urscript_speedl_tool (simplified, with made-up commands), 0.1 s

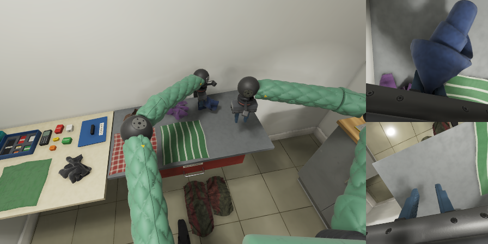R 239 728 628, 0 100 0, -100 0 -2, 34. L 51 818 851, -1 100 4, 16 4 -99, 11. Base. Camera 1645, -6 75 65, 100 7 0

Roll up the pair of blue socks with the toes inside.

right: speedl(in_tool([0.000, 0.000, 0.000, 0.00, 0.00, 0.00]), a=5)
right: rq_move(176)
left: speedl(in_tool([0.001, -0.010, 0.020, -0.06, 0.00, -0.03]), a=5)
left: rq_move(239)
set_base([0.000, 0.000, 0.00])
